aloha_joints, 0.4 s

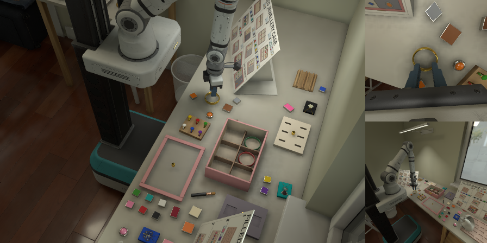R joints -8 44 140 1 -3 -23, 371 45 58, -1 0 -100, 50 -87 0, 24. Torso joints 581. Base. Camera 677 -993 1279, -24 55 -80, 92 39 0
[-0.144, 0.767, 2.446, 0.020, -0.061, -0.400, 0.21, 0.581, 0.000, 0.000, 0.000]

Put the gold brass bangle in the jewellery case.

[-0.152, 0.891, 2.403, -0.001, -0.144, -0.371, 0.21, 0.581, 0.000, 0.000, 0.000]
